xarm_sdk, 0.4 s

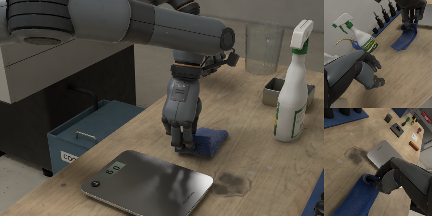R 565 -289 50, 17 21 -96, -58 -77 -27, 2, tips 17 39 122, 25 58 124, 6 57 124, -14 43 57. L 669 -34 106, -3 2 -100, -57 82 3, 30, tips 17 -23 124, 26 -70 125, 6 -70 125, -15 -70 121. Camera 323 -1056 536, 21 87 -45, 97 -24 -1
right.set_servo_cartesian([565.3, -289.1, 49.7, -164.2, -0.4, -37.4])
right.set_gripper_position(18)
right.move_thumb(17.3, 39.2, 121.9)
right.move_index(24.5, 58.1, 124.2)
right.move_middle(5.6, 57.5, 123.7)
right.move_ring(-13.6, 42.9, 56.6)
left.set_servo_cartesian([669.2, -34.2, 105.9, 178.3, -0.9, -145.2])
left.set_gripper_position(264)
left.move_thumb(16.8, -23.5, 123.7)
left.move_index(25.6, -69.9, 124.6)
left.move_middle(5.6, -69.7, 124.7)
left.move_ring(-14.6, -69.8, 120.8)

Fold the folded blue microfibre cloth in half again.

right.set_servo_cartesian([555.6, -306.2, 28.6, -159.8, -0.5, -31.7])
right.set_gripper_position(0)
right.move_thumb(18.1, 49.8, 118.0)
right.move_index(23.6, 52.0, 122.1)
right.move_middle(5.6, 53.1, 121.3)
right.move_ring(-13.5, 43.0, 56.6)
left.set_servo_cartesian([669.4, -33.5, 105.8, 178.3, -0.9, -145.2])
left.move_thumb(16.8, -24.0, 123.5)
left.move_index(25.5, -70.0, 124.6)
left.move_middle(5.6, -69.8, 124.7)
left.move_ring(-14.3, -69.9, 120.8)
